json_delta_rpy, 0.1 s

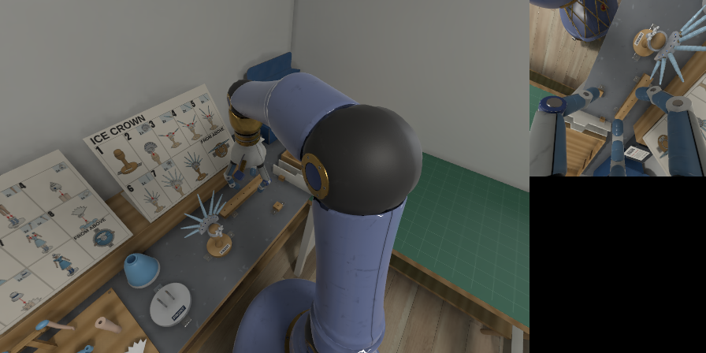R 453 90 244, -1 1 -100, 78 63 0, 59, tips 0 -38 146, 33 18 146, -32 19 146. Base. Camera 19 135 726, 67 -14 -73, -20 -98 0

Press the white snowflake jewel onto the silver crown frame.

{"arm": {"position": {"x": 1.2, "y": -0.9, "z": 0.9}}}
